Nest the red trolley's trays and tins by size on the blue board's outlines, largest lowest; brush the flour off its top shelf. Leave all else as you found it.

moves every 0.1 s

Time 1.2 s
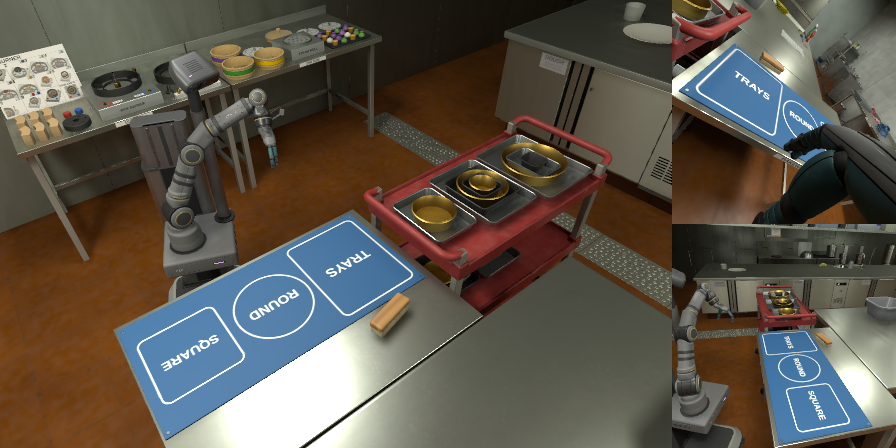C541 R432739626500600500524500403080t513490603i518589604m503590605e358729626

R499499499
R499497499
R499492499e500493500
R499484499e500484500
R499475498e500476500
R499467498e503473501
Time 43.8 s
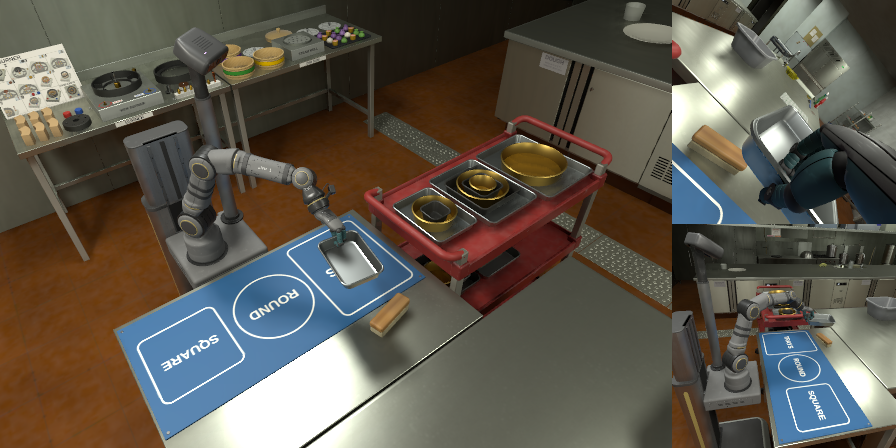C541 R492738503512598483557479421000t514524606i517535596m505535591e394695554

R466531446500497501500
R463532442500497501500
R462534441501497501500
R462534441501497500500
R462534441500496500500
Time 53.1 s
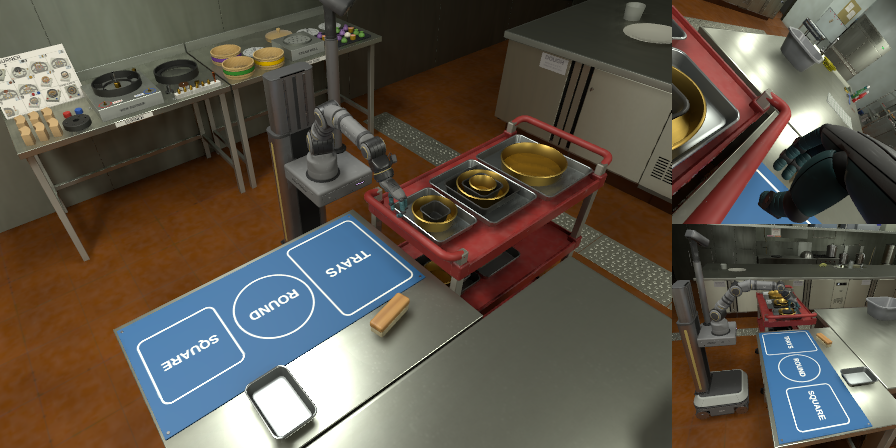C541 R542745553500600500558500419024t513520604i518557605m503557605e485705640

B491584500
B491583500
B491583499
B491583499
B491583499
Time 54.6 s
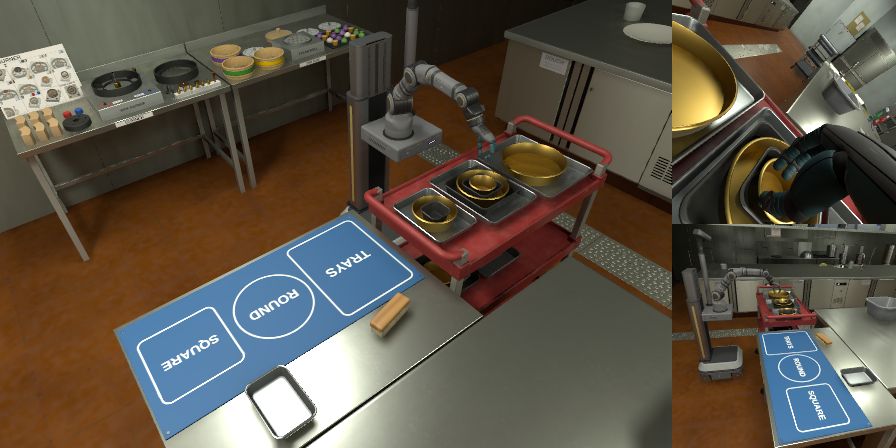C541 R630745631500600500558500418024t513520604i518557605m503557605e574705717

B494565499
B494562500
B494558500
B494555500
B494552499
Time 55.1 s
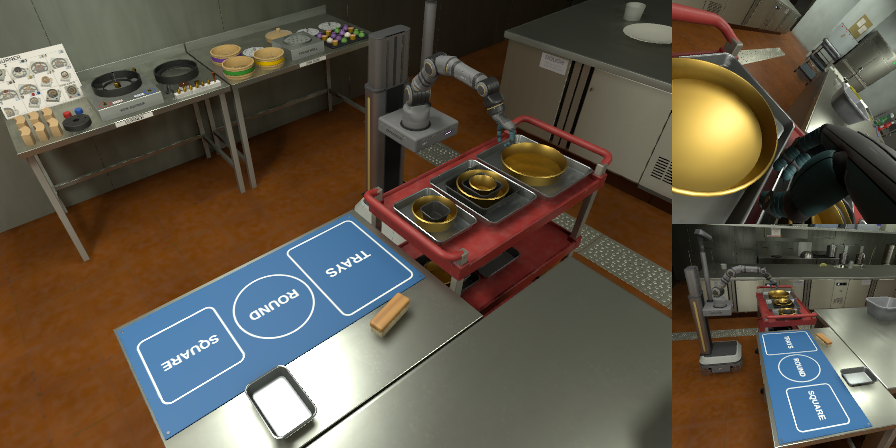C541 R653745650500600500558500418024t513520604i518557605m503557605e597705737

B494549500
B495545500
B496542500
B496538500
B496534500
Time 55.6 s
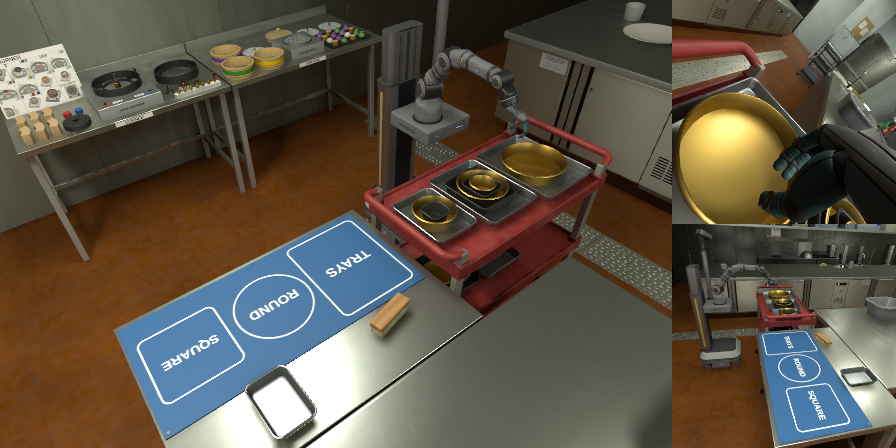C541 R669745664500600500558500418024t513520604i518557605m503557605e614705752

B497530500
B497527499
B498523500
B498518500
B499513500
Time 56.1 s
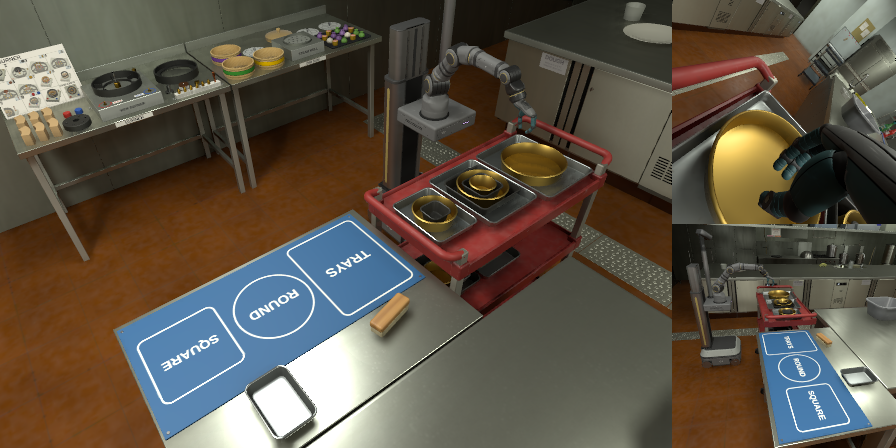C541 R678745671500600500558500418024t513520604i518557605m503557605e624705760

B499509500
B499506500
hold
hold
hold
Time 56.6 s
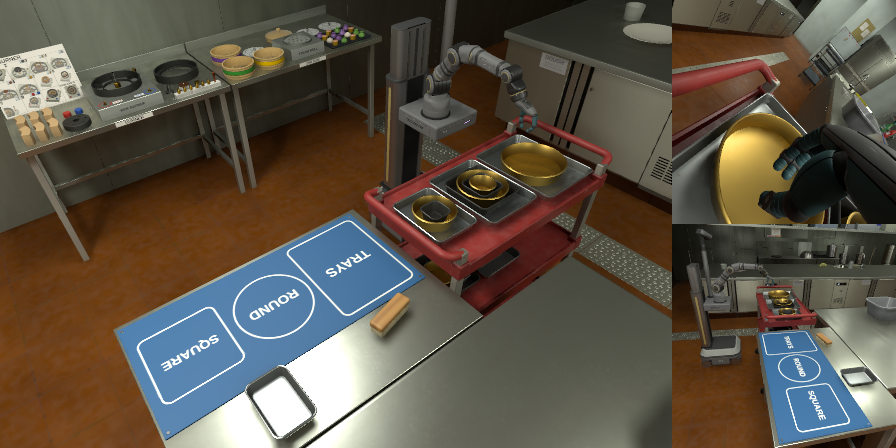C541 R679745673500600500558500418024t513520604i518557605m503557605e626705762

R493506499499500499500
R486513499498499498500
R475524498496499497500
R467531497495499496500
R466532497494499495500
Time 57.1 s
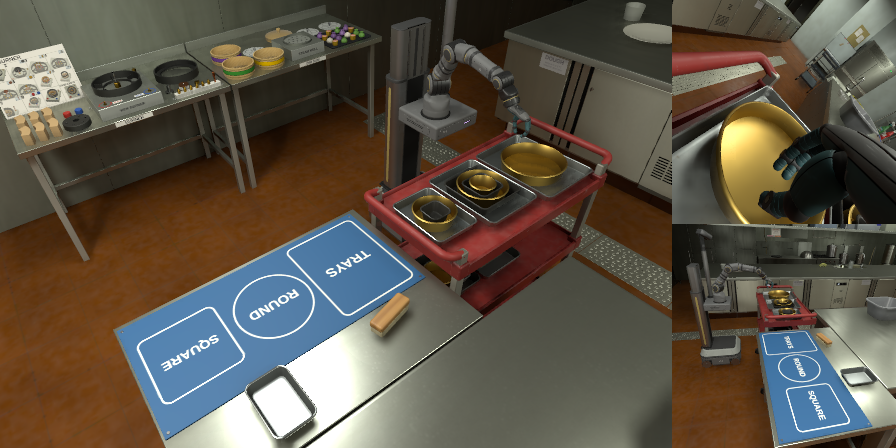C541 R672752672503600496558495419024t513520604i518557605m503557605e622702764

R470528498495499496500
R480519499
hold
R495504500499500499500
hold
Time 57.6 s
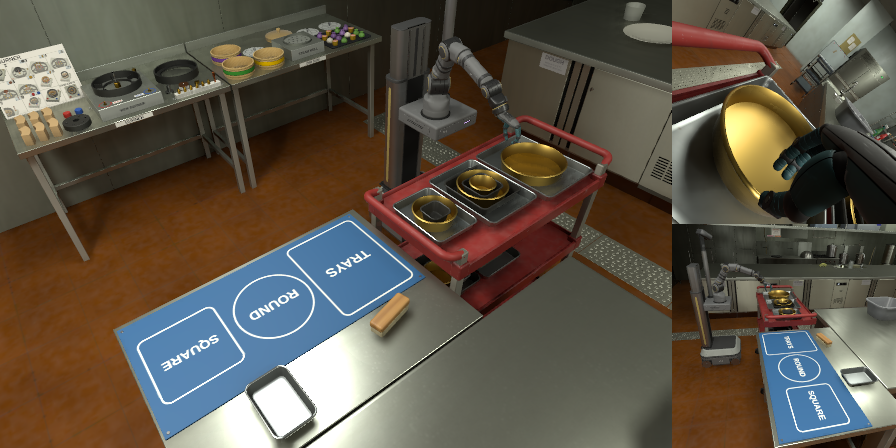C541 R666758672506600492559490420024t513520604i518557605m503557605e617700766

hold
hold
R501508498
R502516497
R503523497
R502526497
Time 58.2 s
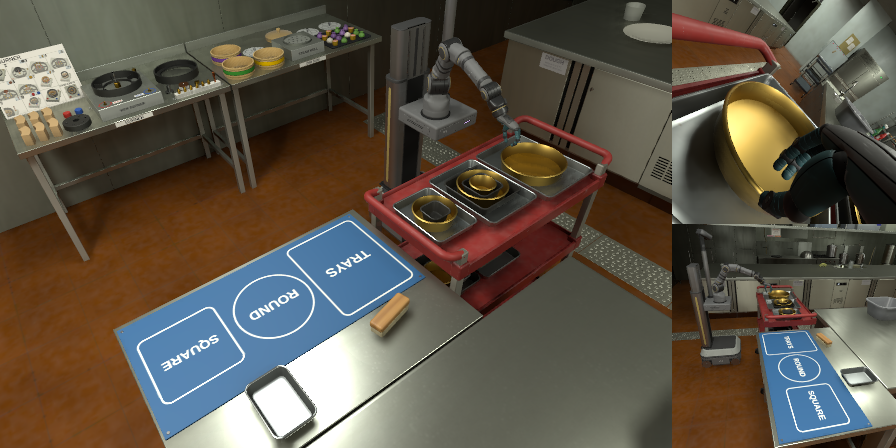C541 R666761671506599492559490420024t513520604i518557605m503557605e617701765

R503525497
R503524496
R504523496
R503520495
R502514496
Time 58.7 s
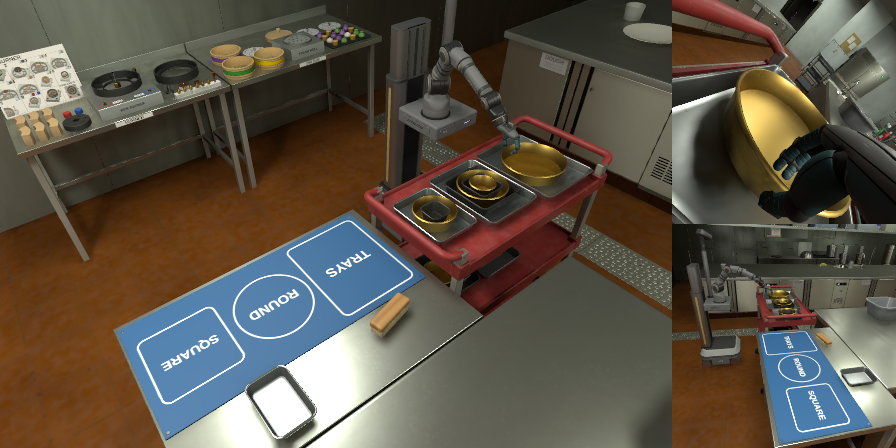C541 R667770670506599492559490420024t513520604i518557605m503557605e617703762

R501508497
hold
hold
hold
hold
Rt500512500i500491500m500489499
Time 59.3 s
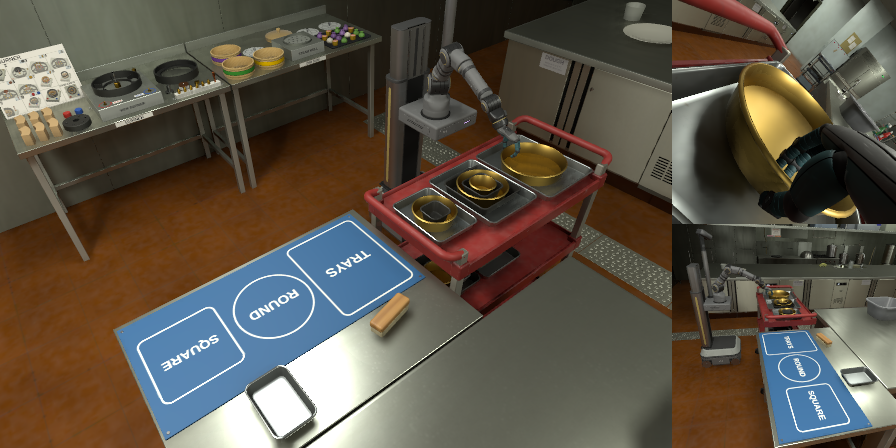C541 R668772669506599492559490420024t513520604i518557605m503557605e617704761

Rt501516499i500482494m501484493
Ri500482494m501484493
Rt502518496i499485493m501487492
Rt502520495i498486492m500487492
Rt502522493i498485490m500486490
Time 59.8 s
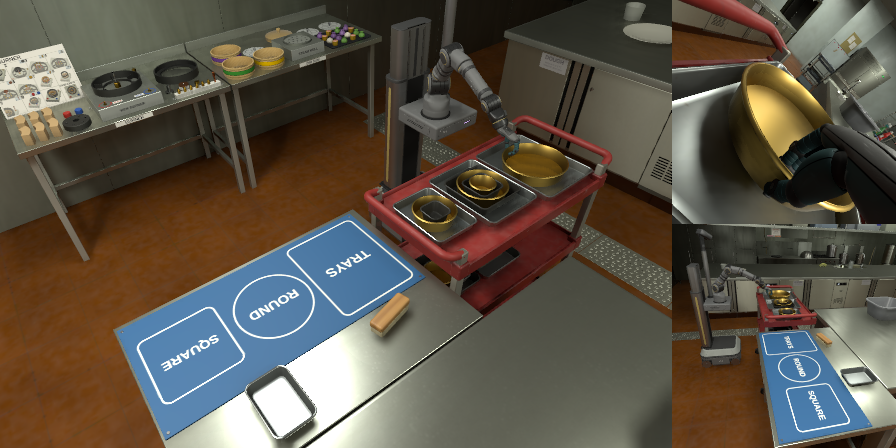C541 R668772669506599492559490420000t513531606i518541601m505543600e617704761

Rt502526490
Rt502528488m500488491
Rt502528488i499488492
R500500500500500500500t502528487
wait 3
R499490500497500498500
R499480500495500496500
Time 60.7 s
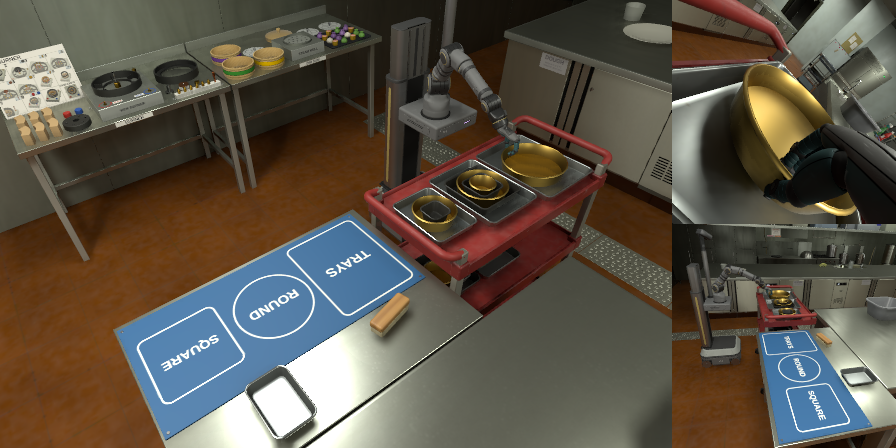C541 R668772669506600492559490420000t512530606i517540600m504542600e617704761

R499465501491500493500
R499454501489500492500
R499442501490500492500
R499433501491500493500
R499427501493500494500
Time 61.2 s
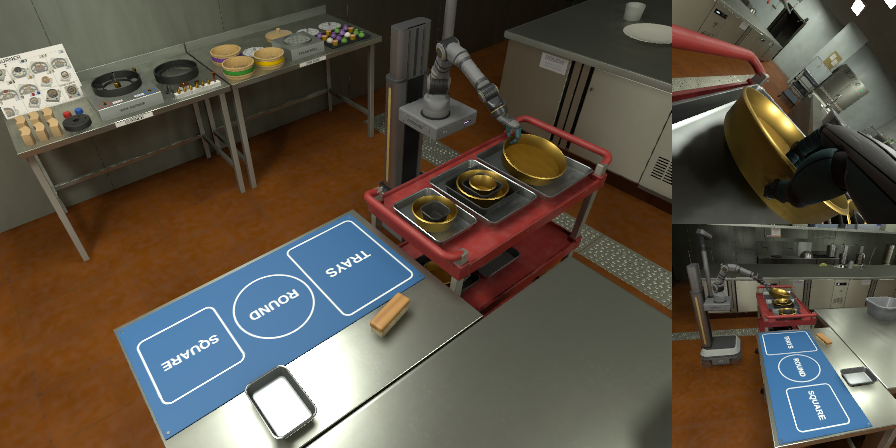C541 R668759669513597482558478422000t512530606i517542601m504543600e614700767

R499424501494500495500
R499424500494500495500t498508497
R500427500495500496500
R500438500496500497500
R500451501496500497500t498513496i500487492m501490492
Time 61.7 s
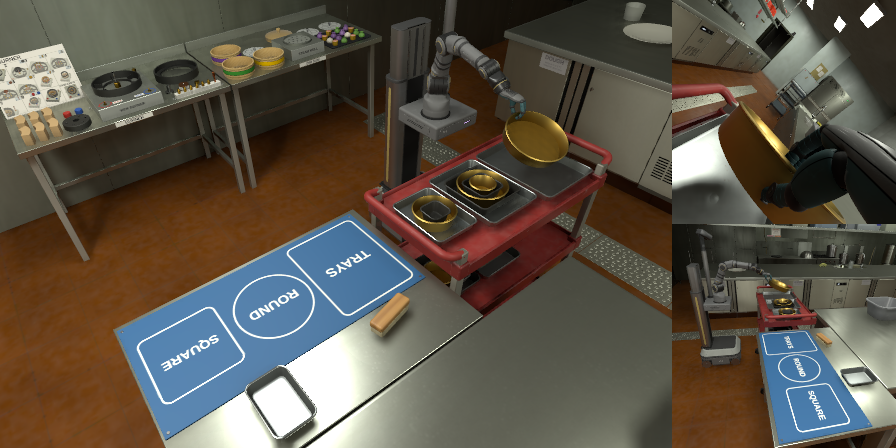C541 R668729669519595475556468424004t513525606i517541601m504541600e614697773

R499468500
hold
hold
R500497500
hold
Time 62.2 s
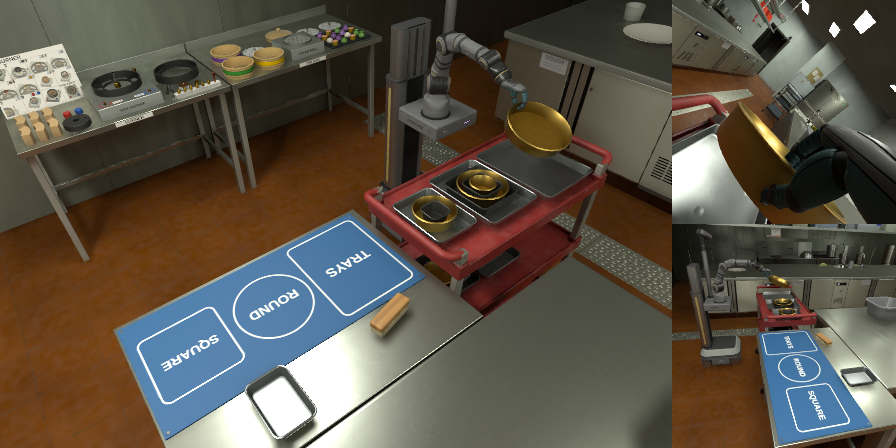C541 R667722669520594473556466424003t513524606i516541601m504540599e615696773

hold
hold
hold
R500493499
R500486499
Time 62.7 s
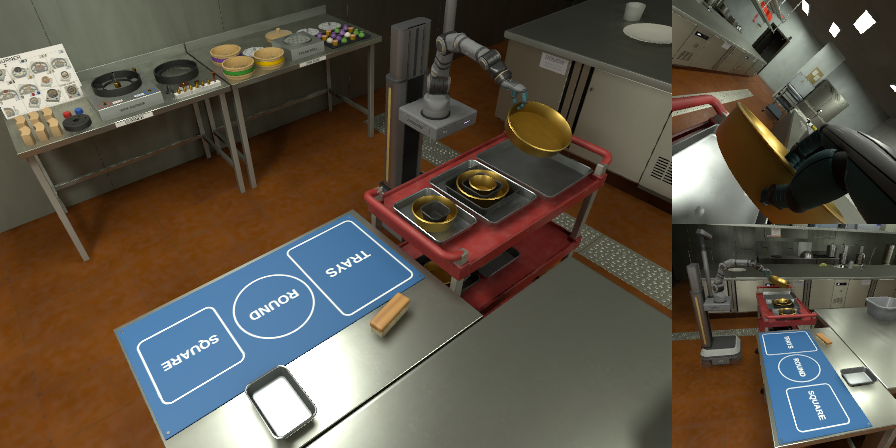C541 R667721670520594473556466424003t513524606i516541601m504541599e615696773

R500480499
R500479500
R500484500
R500490500
hold
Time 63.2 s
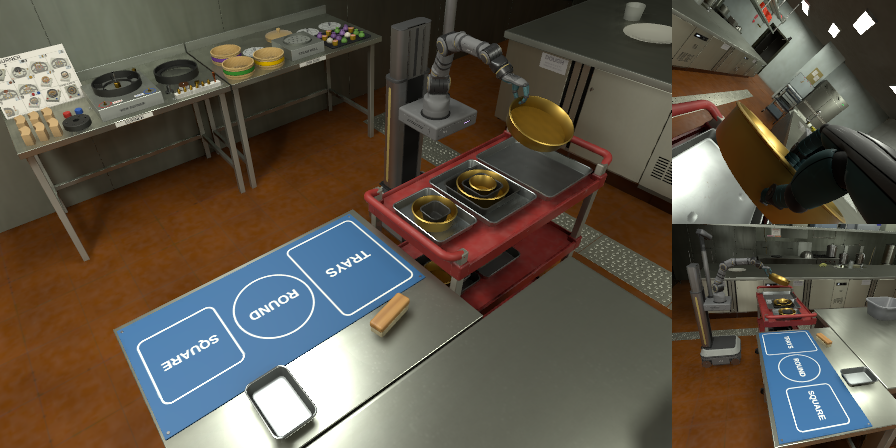C541 R668716670520594473556466424003t513524606i516541601m504541599e615697772

R500497500
hold
hold
hold
hold
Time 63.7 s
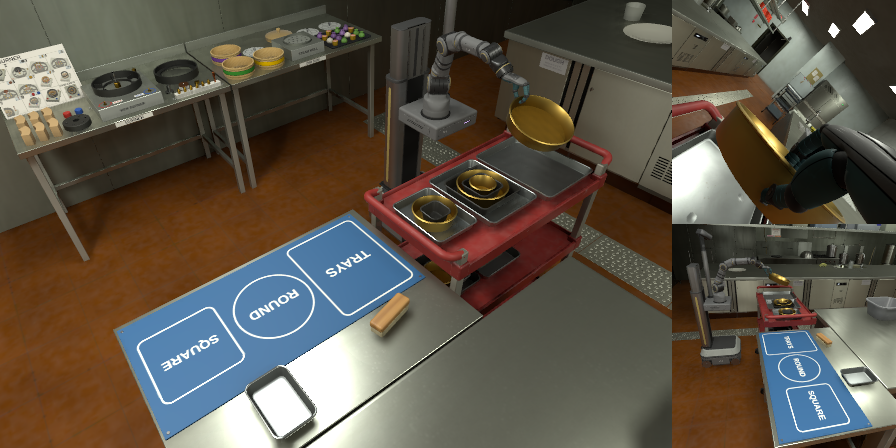C541 R668715670520594473556466424003t513524606i516541601m504541599e615697772

B500498500
B500493500
B500487500
B501480500
B501475501
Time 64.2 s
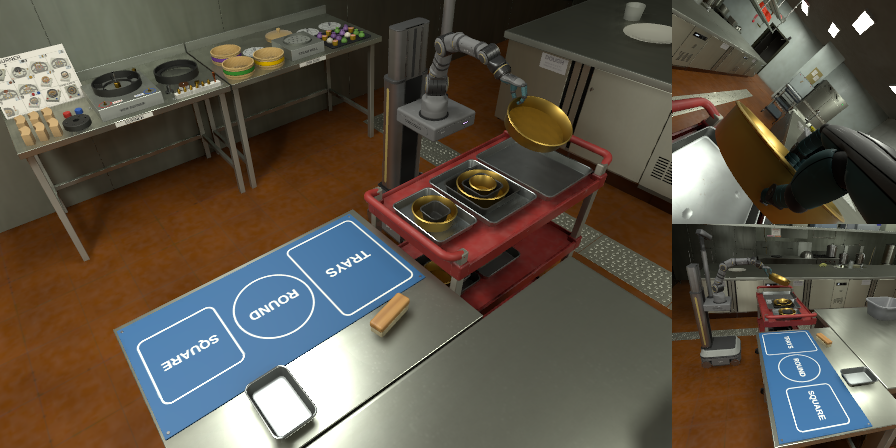C541 R664715667520594473556466424004t513524606i516541601m504541599e612697770

B501469501
B501465501
B501459500
B502454501
B502449501
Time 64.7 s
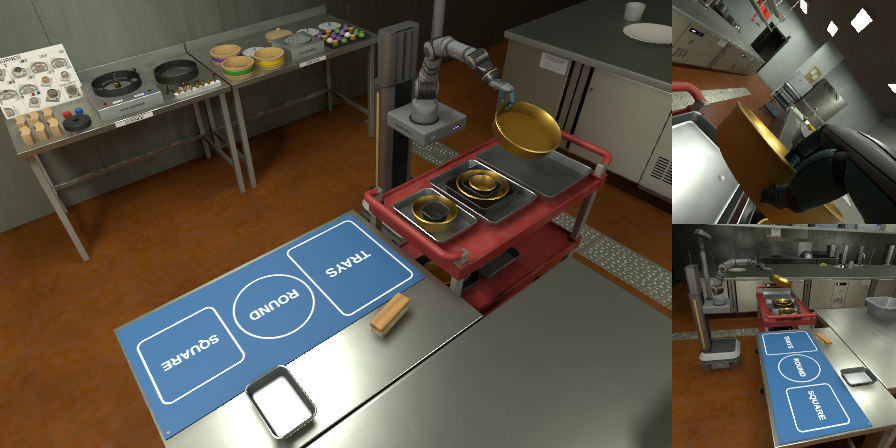C541 R650715657520594473556466425004t513524606i516541601m504541599e597697759

B502445501
B502441501
B502437501
B502433501
B502430501
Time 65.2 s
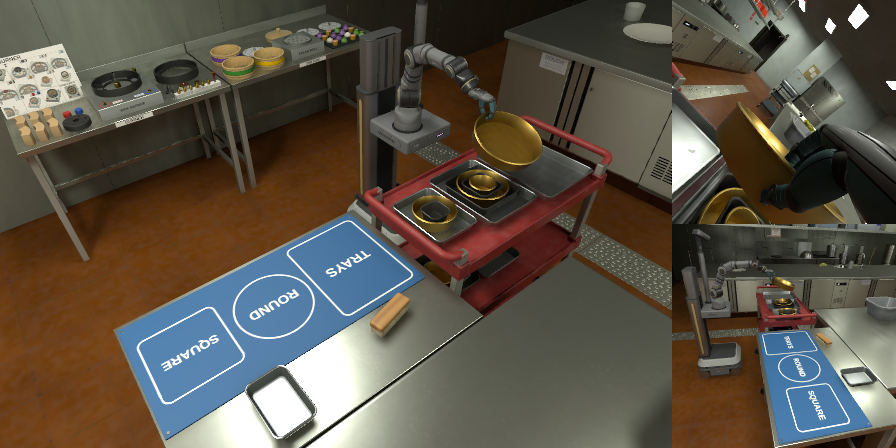C541 R627715639520594473556466425004t513524606i516541601m504541599e574697741

B502427502
B503424502
B503422501
B503421501
B502420501
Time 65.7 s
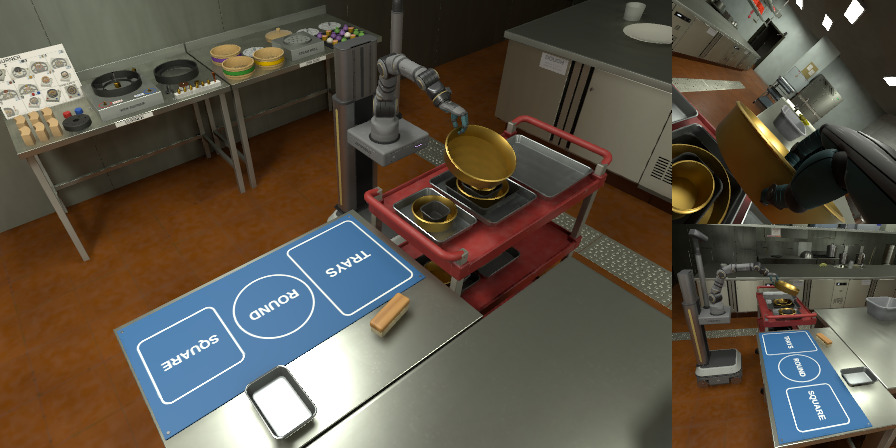C541 R597715616521594473557466425003t513524606i516541601m504541599e544697719

B502418502
B503418502
B503418502
B503419501
B502419501
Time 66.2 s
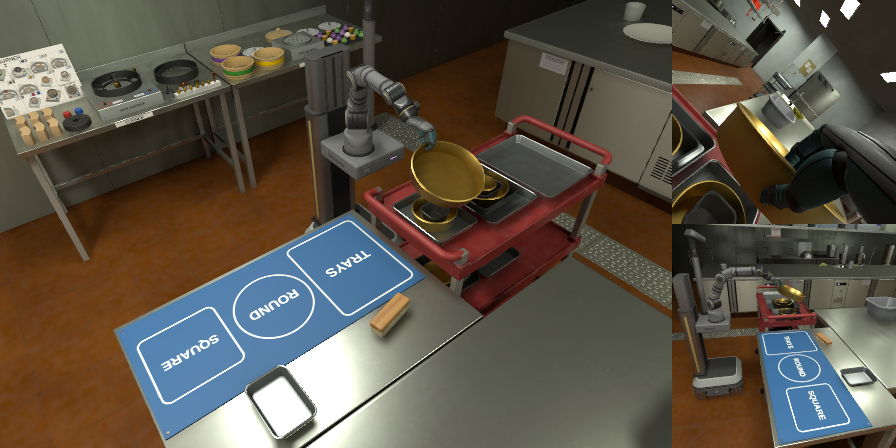C541 R566715592521594473557466425004t513524606i516541601m504540599e512697694

B503420501
B503421502
B503424501
B502426501
B502429501
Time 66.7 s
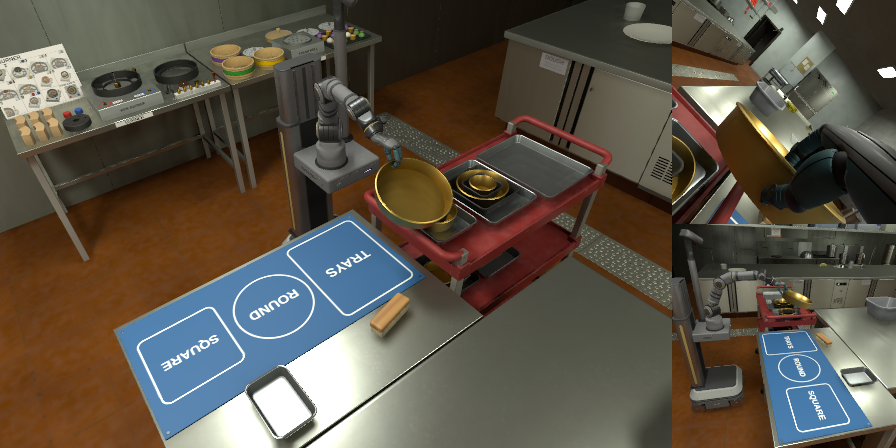C541 R539715571521594473557466425004t513524606i516541601m504541599e482697671

B502432502
B502436501
B502439501
B502443501
B502448501
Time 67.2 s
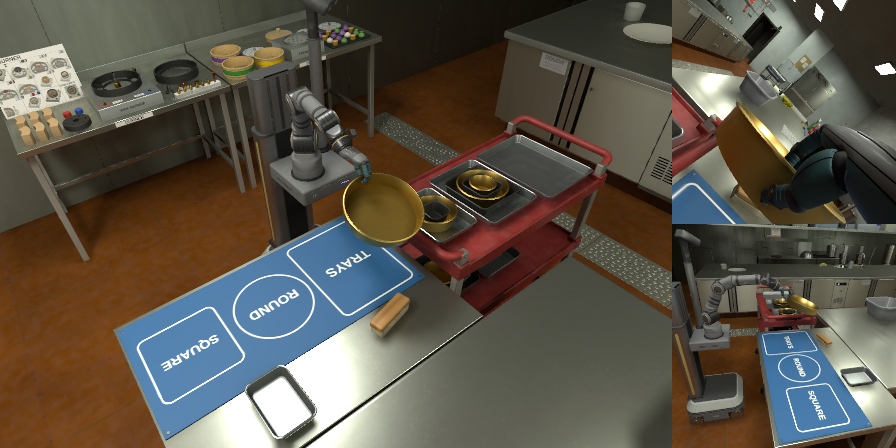C541 R512715550521594473558466426004t513524606i516541601m504541599e457697651

B502453501
B501458501
B501462501
B501468500
B501473500
